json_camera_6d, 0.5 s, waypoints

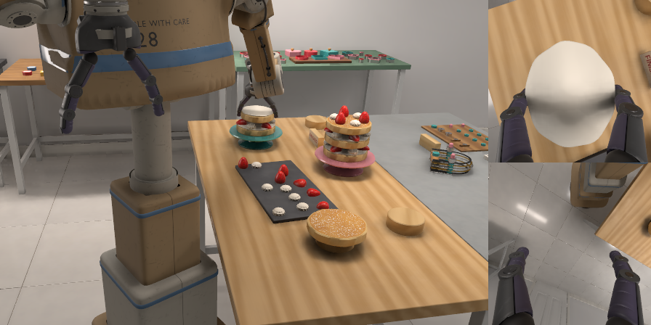R -195 -72 706, -3 92 40, 78 -23 59, 126, tips 0 -74 146, 0 74 147. L 50 -188 1811, 1 69 72, 100 6 -6, 126, tips 0 74 146, 0 -69 148. Base. Camera 1522, 3 -92 -40
{"right": {"position": [-0.195, -0.072, 0.706], "rotation": [-0.627, -0.329, 0.706, 0.779, -0.227, 0.585], "gripper": 0.126, "thumb": [0.000, -0.074, 0.146], "index": [0.000, 0.074, 0.147]}, "left": {"position": [0.050, -0.188, 1.811], "rotation": [0.083, -0.722, 0.687, 0.997, 0.055, -0.062], "gripper": 0.126, "thumb": [0.000, 0.074, 0.146], "index": [0.000, -0.069, 0.148]}, "base": [0.000, 0.000, 0.000]}

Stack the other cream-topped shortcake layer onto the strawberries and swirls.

{"right": {"position": [-0.195, -0.071, 0.706], "rotation": [-0.626, -0.329, 0.706, 0.779, -0.227, 0.585], "gripper": 0.126, "thumb": [0.000, -0.074, 0.146], "index": [0.000, 0.074, 0.147]}, "left": {"position": [0.049, -0.183, 1.814], "rotation": [0.082, -0.723, 0.686, 0.997, 0.055, -0.062], "gripper": 0.111, "thumb": [0.000, 0.068, 0.148], "index": [0.000, -0.060, 0.151]}, "base": [0.000, 0.000, 0.000]}
